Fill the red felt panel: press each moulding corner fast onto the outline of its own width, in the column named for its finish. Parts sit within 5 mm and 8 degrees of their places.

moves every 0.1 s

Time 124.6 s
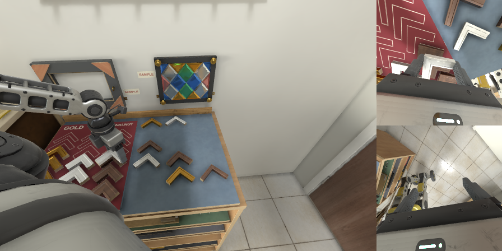C543 R612547226500600500582500443110e602505156 L436615341500600500579500439071e392520300 E535543

L454500520
L454500520500501500500
L455501519500502500500
L461505517
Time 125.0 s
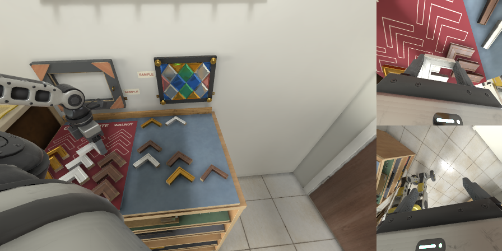C543 R612547226500600500582500443110e602505156 L418615348500600500578500438071e391517297 E535543

L468508514
L477511510
L486512506
L494510503
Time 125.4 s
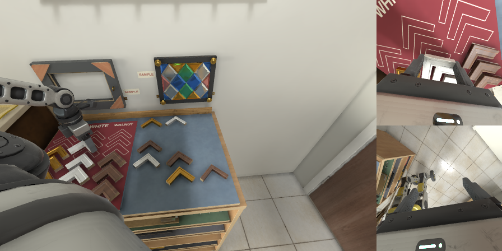C543 R612547226500600500582500443110e602505156 L406619354500600500578500437071e392519299 E535543

L498505501
L500502500
hold
hold
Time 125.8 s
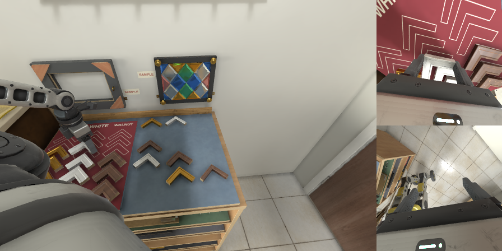C543 R612547226500600500582500443110e602505156 L405621354500600500578500437071e392520300 E535543

L501506500500501500500
L501512499
L500513499
L500510500500500500511
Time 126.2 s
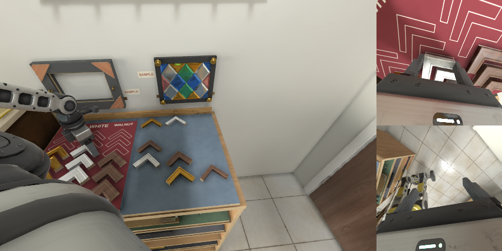C543 R612547226500600500582500443110e602505156 L405625354500600500577500436071e393522302 E535543

L500506500
hold
hold
L500499500
L500492500
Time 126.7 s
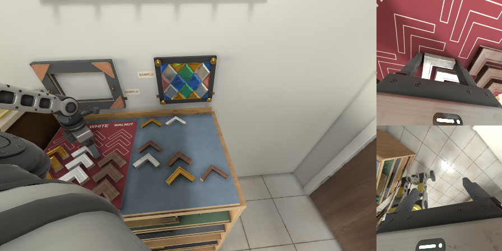C543 R612547226500600500582500443110e602505156 L405626354500600500577500436082e393522302 E535543

L500485501
L500488500
L500495500
hold
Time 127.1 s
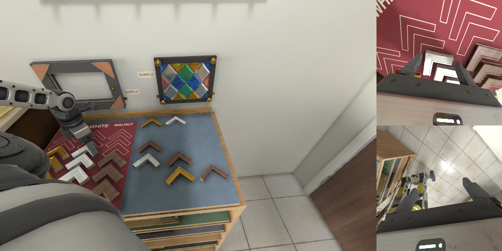C543 R612547226500600500582500443110e602505156 L405622354500600500577500436082e392520300 E535543

L500499501
L500499500500500500460
L500500500500500500460
L500500500500500500476
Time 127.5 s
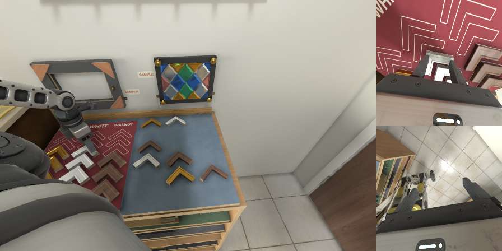C543 R612547226500600500582500443110e602505156 L405622354500600500577500436042e392520300 E535543

hold
L500501500
L500504500
L500506499
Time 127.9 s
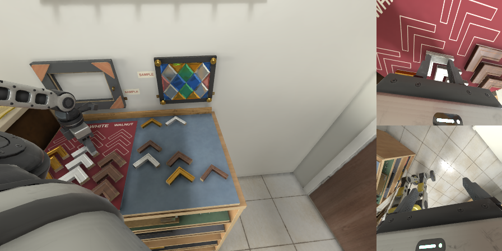C543 R612547226500600500582500443110e602505156 L405622354500600500577500436040e392521301 E535543

L500505500
L500503500
hold
L500501500
L500501500
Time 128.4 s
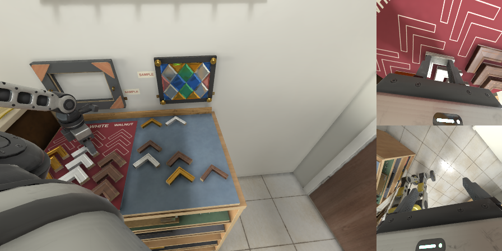C543 R612547226500600500582500443110e602505156 L405624354500600500577500436040e392521301 E535543

L500502500
hold
L500503500
L500506500
L500509500
L500510500
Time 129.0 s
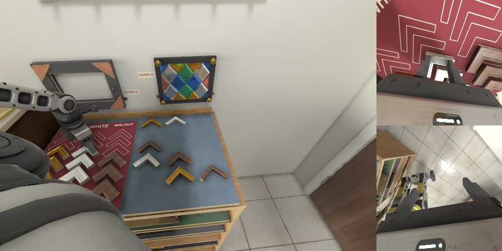C543 R612547226500600500582500443110e601505156 L404624355500600500577500436040e392522302 E535543

hold
hold
L500499500
L501489500
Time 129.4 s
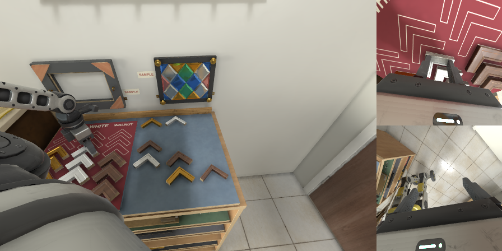C543 R612547226500600500582500443110e602505156 L405623354500600500577500436040e393521301 E535543

L506481500
L513480498
L526485498
L537490498500499500540e500502501
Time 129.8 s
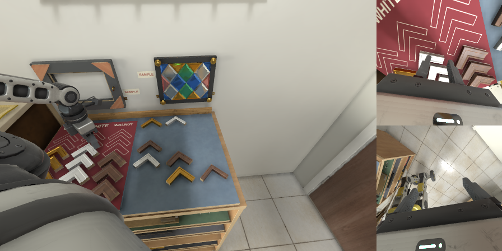C543 R612547226500600500582500443110e602505156 L413616353500600500577500436040e392518299 E535543

L546495497500499500540e502510507
L551498496500499500539
L553500496
L553501496
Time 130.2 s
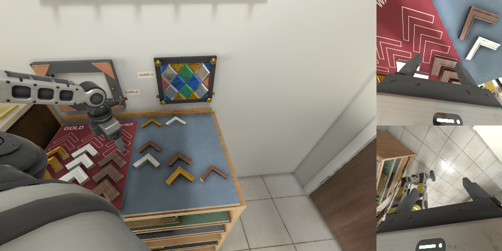C543 R612547226500600500582500443110e602505156 L435615352500600500578500437084e394524304 E535543

L553501496
L553500496500499499500
L553500496
L553500495500499500500
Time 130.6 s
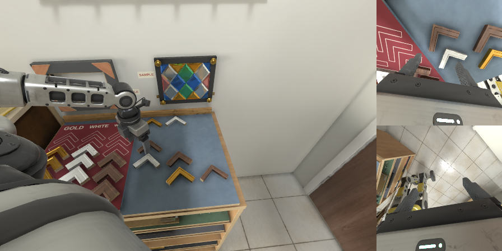C543 R612547226500600500582500443110e602505156 L459615350500600500578500438084e400533313 E535543

L553500495
L553500496500499500500
L553501496
L552502497
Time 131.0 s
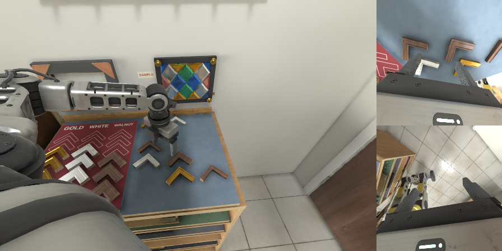C543 R612547226500600500582500443110e602505156 L482615348500600500579500439084e413544324 E535543

L545507497e534517518
L536512497
L524515498
L513515499500499499500
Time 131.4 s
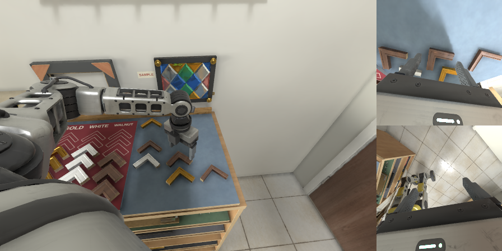C543 R612547226500600500582500443110e602505156 L496621347500600500579500439084e427551330 E535543

L505512499
L502507499
hold
hold
hold
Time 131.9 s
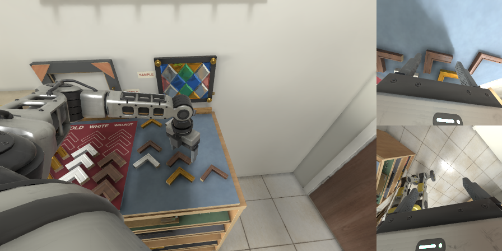C543 R612547226500600500582500443110e602505156 L497623347500600500580500440084e428553330 E535543

L500508500
L500516500500501500500
L500516500
L500511500
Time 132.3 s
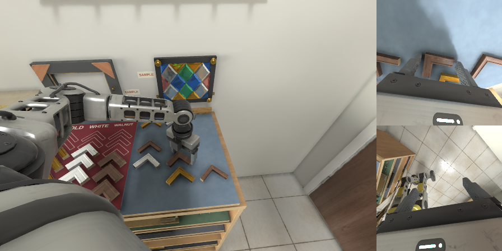C543 R612547226500600500582500443110e602505156 L497628347500600500579500439084e429555330 E535543

L500506500
hold
hold
L500500500500500500477
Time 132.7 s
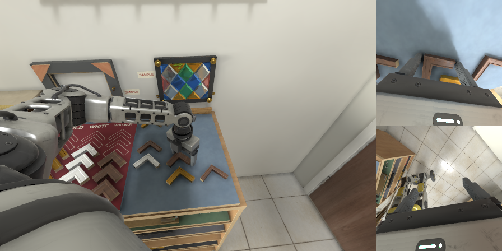C543 R612547226500600500582500443110e602505156 L497630347500600500579500439084e429555330 E535543

hold
hold
hold
L500498500
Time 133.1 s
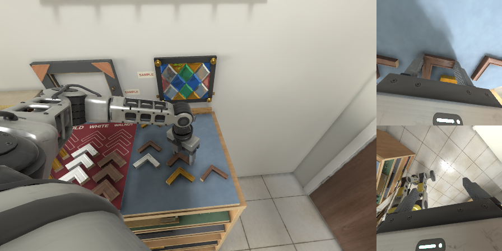C543 R612547226500600500582500443110e602505156 L497630347500600500579500439071e429555330 E535543

L498490500
L495480501
L487472502
L477469504
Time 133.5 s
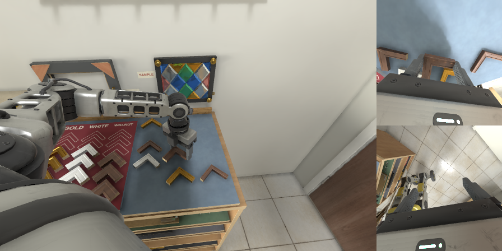C543 R612547226500600500582500443110e602505156 L493620348500600500579500439071e426552330 E535543

L464477506
L454487507500501501500
L448496507
L447499508500501500500
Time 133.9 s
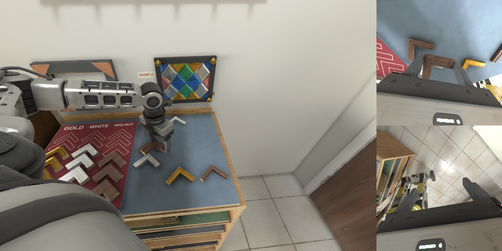C543 R612547226500600500582500443110e602505156 L472615351500600500579500438071e411542323 E535543

L447500509500501500500
L446500509
L446500508500501500500
L448501508
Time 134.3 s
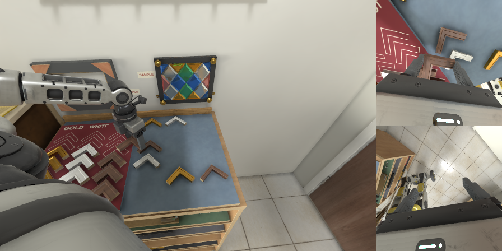C543 R612547226500600500582500443110e602505156 L449615354500600500578500437071e400532313 E535543

L454504507
L462508506500501501500
L473511504
L483512503
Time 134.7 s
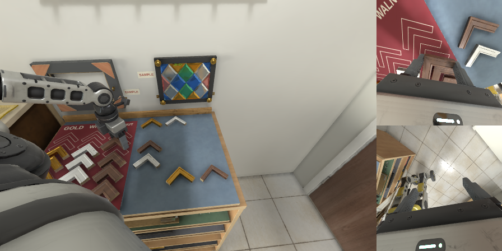C543 R612547226500600500582500443110e602505156 L434619357500600500577500436071e396527308 E535543

L492510501
L498506500
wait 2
L500500500
hold
L500501500
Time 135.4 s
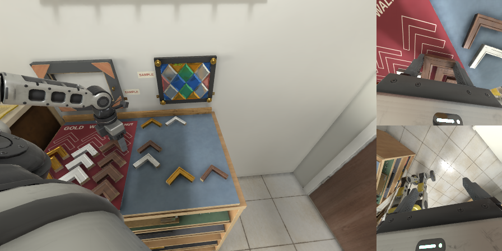C543 R612547226500600500582500443110e602505156 L433621357500600500577500436071e396527308 E535543

L500506500
L501512500500500499500
L501513500
L500511499500500500511
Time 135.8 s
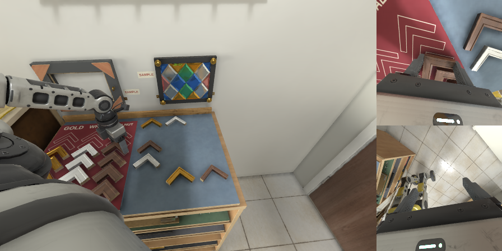C543 R612547226500600500582500443110e602505156 L433625357500600500577500436071e397529309 E535543

L500506499
hold
hold
L500498500
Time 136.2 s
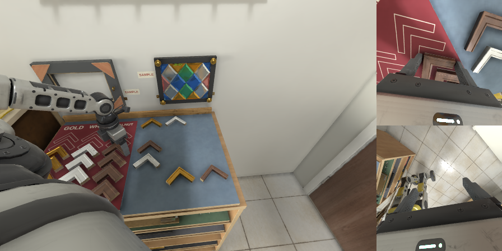C543 R612547226500600500582500443110e602505156 L433627357500600500577500436082e397530310 E535543

L500491501
L499485501
L500488500
L500495500
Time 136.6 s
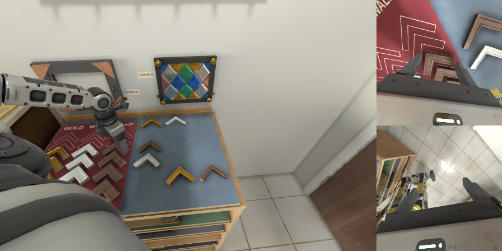C543 R612547226500600500582500443110e602505156 L433622357500600500577500436082e396528309 E535543

hold
hold
L500500500500500500460
L500500500500500500460
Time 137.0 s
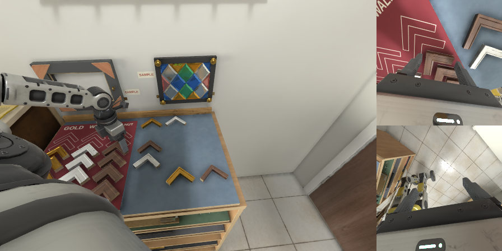C543 R612547226500600500582500443110e602505156 L433622357500600500577500436080e396527308 E535543

L500500500500500500460
hold
L500501500
L500504500
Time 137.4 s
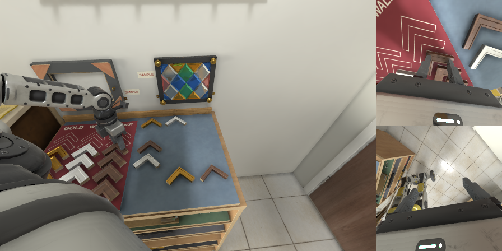C543 R612547226500600500582500443110e602505156 L433622357500600500577500436040e396528309 E535543

L500506500
L500505500
hold
L500501500
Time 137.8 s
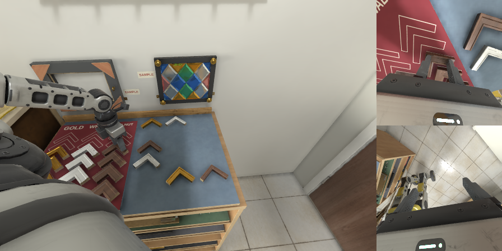C543 R612547226500600500582500443110e602505156 L433624357500600500577500436040e397528309 E535543

L500501500
L500502500
hold
L500502500
L500503500
L500506499
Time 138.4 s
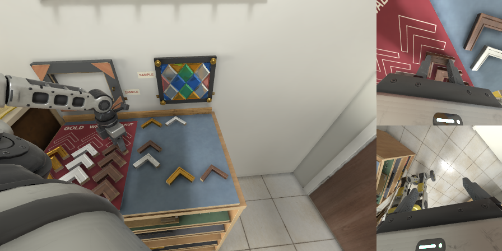C543 R612547226500600500582500443110e602505156 L433624357500600500577500436040e397529309 E535543

L500509499
hold
hold
hold
L500499499
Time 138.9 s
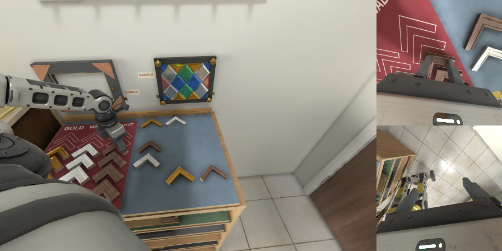C543 R612548226500600500582500443110e602505156 L433624357500600501577500436040e397529310 E535543

L501489499499500500500
L506481498
L513479495
L525485490
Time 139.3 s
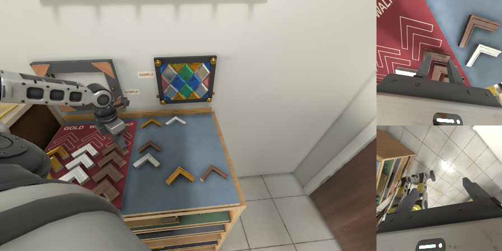C543 R612547226500600500582500443110e602505156 L436618356500600500577500436040e396526308 E535543

L536490486500499500540
L544495481500499500540
L549498479500499500536
L551500478
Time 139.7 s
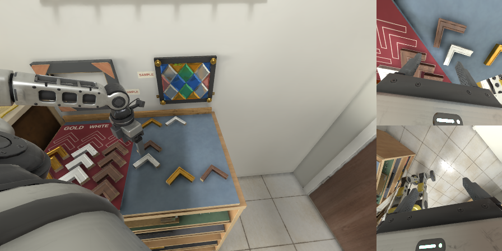C543 R612547226500600500582500443110e602505156 L454615348500600500578500437084e399531312 E535543

L551501479500499500500
L551501479e524522523
L551500478500499500500
L551500479500499500500
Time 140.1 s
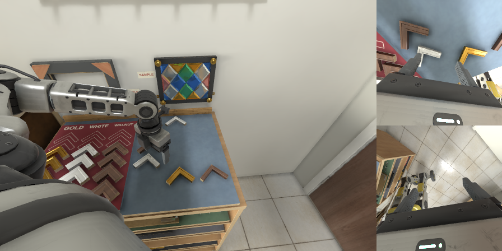C543 R612547226500600500582500443110e602505156 L477615339500600501579501438084e409541321 E535543

L549502478499499499500
L543507482499499499500
L535512485500499500500
L523516490
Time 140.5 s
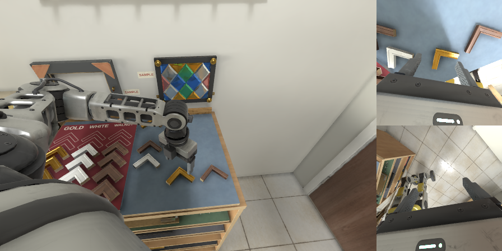C543 R612547226500600500582500443110e602505156 L494617331500600500579500439084e424552329 E535543

L513516494
L505512497
L501506499
L500502500
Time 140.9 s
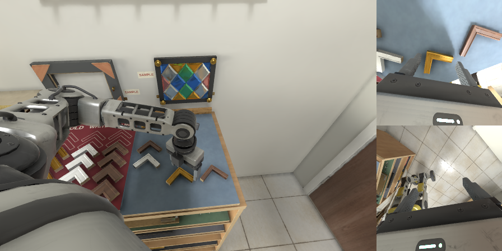C543 R612547226500600500582500443110e602505156 L499623329500600500580500440084e428555329 E535543

hold
hold
L500508500
L500516500
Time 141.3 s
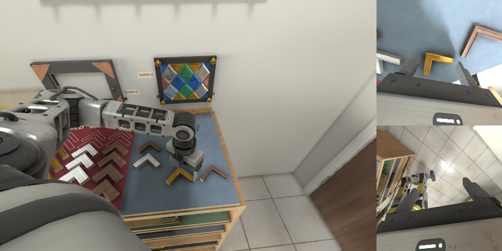C543 R612547226500600500582500443110e602505156 L499626329500600500580500440084e428556329 E535543

L501516500500501500500
L500512500
L500506500
hold
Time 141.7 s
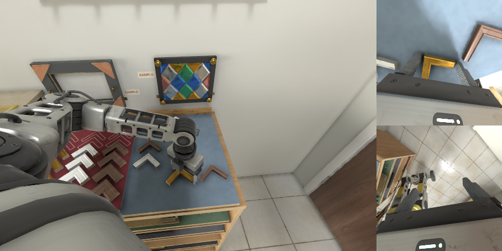C543 R612547226500600500582500443110e602505156 L499630329500600500579500439084e429558329 E535543

hold
L500500500500500500476
hold
hold
hold
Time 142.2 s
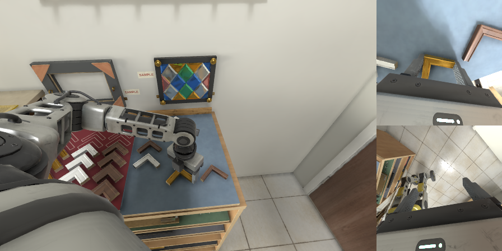C543 R612547226500600500582500443110e602505156 L499630329500600500579500439071e429558329 E535543

L499494501
L497484501
L491475503
L483469505
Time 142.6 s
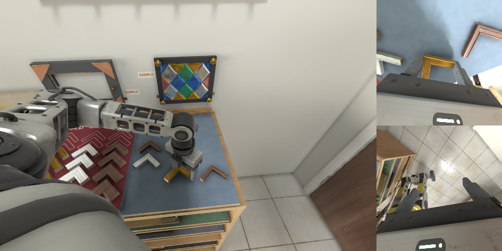C543 R612547226500600500582500443110e602505156 L497624330500600500579500439071e426555329 E535543

L470473508
L457483511
L450493514
L447498515
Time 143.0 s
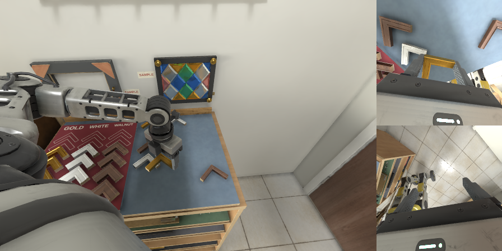C543 R612547226500600500582500443110e602505156 L483615333500600500579500439071e411543322 E535543

L447500515
L447500515500501500500
L447500514
L446500515
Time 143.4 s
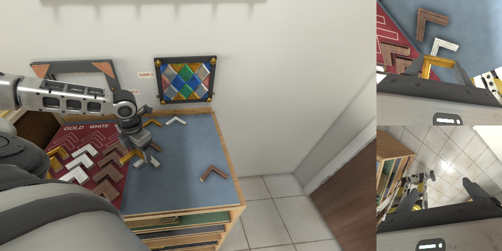C543 R612547226500600500582500443110e602505156 L457615341501600500579499438071e398530311 E535543

L447500515e484479477
L447500515e488483479
L447500515
L446500514500501501500
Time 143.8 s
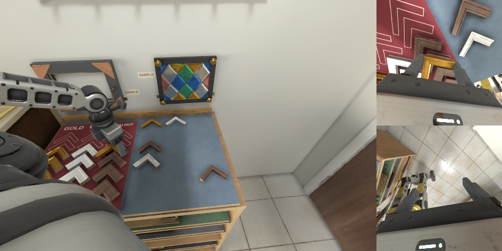C543 R612548226500600500582500443110e602505156 L433615347501600500579499438071e393522302 E535543

L447500515
L447500515
L447500515
L447500515500501500500
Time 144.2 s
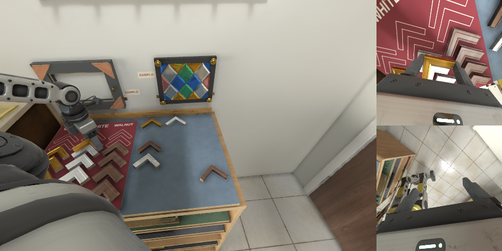C543 R612548226500600500582500443110e602505156 L410615354500600500578500438071e391518298 E535543

L447500515
L447500515
L451502514
L457506511500501501500
